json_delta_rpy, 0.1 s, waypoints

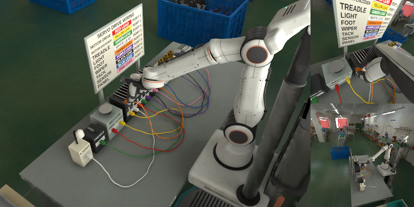R 594 28 196, 30 20 -93, 60 -80 2, 2, tips 21 49 176, 23 80 178, 9 64 89, -14 60 80, -31 60 72. Base. Camera -65 811 1095, 40 -62 -67, -84 -54 -1

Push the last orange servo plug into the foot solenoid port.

{"arm": {"position": {"x": 23.4, "y": -44.9, "z": -0.1}, "rotation": {"roll": -0.6, "pitch": -0.9, "yaw": -5.5}, "grip": 0.00, "thumb": {"thumb_x": 2.4, "thumb_y": 21.0, "thumb_z": -7.0}, "index": {"index_x": 3.4, "index_y": -20.6, "index_z": -8.1}, "middle": {"middle_x": -0.1, "middle_y": 0.0, "middle_z": -0.1}, "ring": {"ring_x": -0.1, "ring_y": -0.3, "ring_z": 0.3}, "little": {"little_x": 0.8, "little_y": -0.4, "little_z": -0.2}}, "base": {"forward": -0.1, "left": 0.1, "turn_left": 0.0}}
